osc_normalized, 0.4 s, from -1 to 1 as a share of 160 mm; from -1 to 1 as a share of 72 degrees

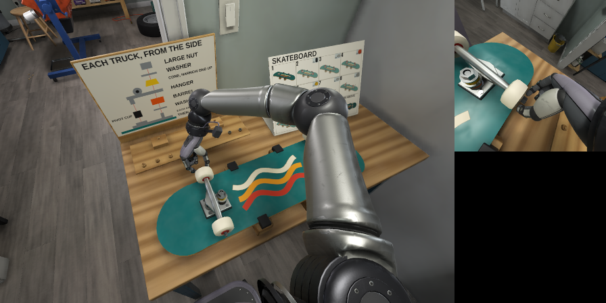R 470 -108 108, -35 -26 -90, 1 96 -28, 14, tips 13 21 104, 12 58 105, 6 37 63, -8 34 56. Base. Head -25 52. Camera 119 -35 636, 56 -26 -79, -42 -91 0

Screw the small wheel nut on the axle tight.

[0.006, -0.004, 0.004, 0.138, -0.002, -0.002, 0.65, 0.000, 0.000, 0.000, 0.000, 0.000, 0.000, 0.000, 0.000, 0.000, 0.000, 0.000, 0.000, 0.000, 0.000, 0.000, 0.000, 0.000]
